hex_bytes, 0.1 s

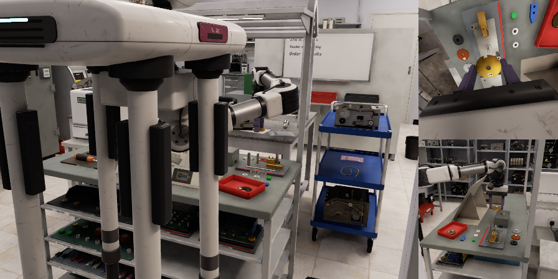R 216 330 1479, 1 100 0, -42 0 -91, 53. Base. Camera 514, 0 25 97, 100 -1 0

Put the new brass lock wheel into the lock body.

7F88028C18008008009B5800800800
